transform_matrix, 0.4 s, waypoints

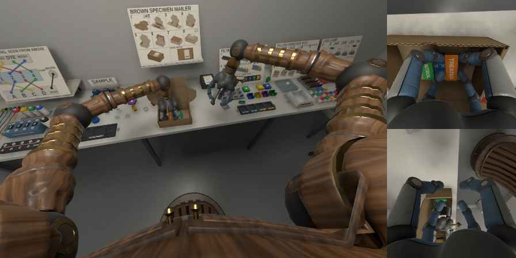R 680 -235 206, -6 24 -97, -71 67 21, 60, tips 0 -40 179, 40 0 179, 0 40 179, -40 0 179. L 733 72 37, 0 0 -100, -73 69 0, 52, tips 0 37 177, 35 -1 176, 2 -35 176, -35 1 176. Base. Head -8 55. Camera 109 -12 762, 56 -8 -83, -14 -99 0
right matrix: -0.700 -0.711 -0.060 0.680 -0.702 0.672 0.236 -0.235 -0.127 0.208 -0.970 0.206; gripper: 0.060; thumb: 0.000 -0.040 0.179; index: 0.040 0.000 0.179; middle: 0.000 0.040 0.179; ring: -0.040 0.000 0.179
left matrix: -0.689 -0.725 0.002 0.733 -0.725 0.689 0.003 0.072 -0.003 0.001 -1.000 0.037; gripper: 0.052; thumb: 0.000 0.037 0.177; index: 0.035 -0.001 0.176; middle: 0.002 -0.035 0.176; ring: -0.035 0.001 0.176
base: 0.000 0.000 0.000
head: -0.138 0.969

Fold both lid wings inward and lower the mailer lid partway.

right matrix: -0.693 -0.718 -0.057 0.727 -0.707 0.664 0.243 -0.211 -0.137 0.209 -0.968 0.205; gripper: 0.059; index: 0.039 0.000 0.179; ring: -0.039 0.000 0.179
left matrix: -0.689 -0.725 -0.002 0.726 -0.725 0.689 0.003 0.071 -0.001 0.003 -1.000 0.100; gripper: 0.063; thumb: 0.000 0.042 0.179; index: 0.042 0.000 0.178; middle: 0.000 -0.042 0.179; ring: -0.042 0.001 0.179
